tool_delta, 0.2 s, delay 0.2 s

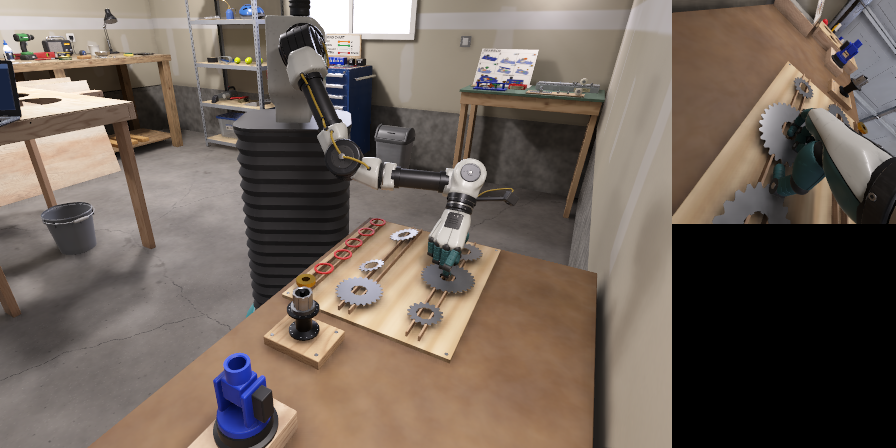R 265 504 772, 0 100 0, -51 0 -86, 30, tips 16 16 107, 16 79 108, 6 44 74, -10 41 66, -21 39 60. Base. Camera 1300, 0 44 90, 100 0 0

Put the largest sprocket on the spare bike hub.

R500500500500500500492t501505500i500493500m500500500r500500500l500500500 B500500500
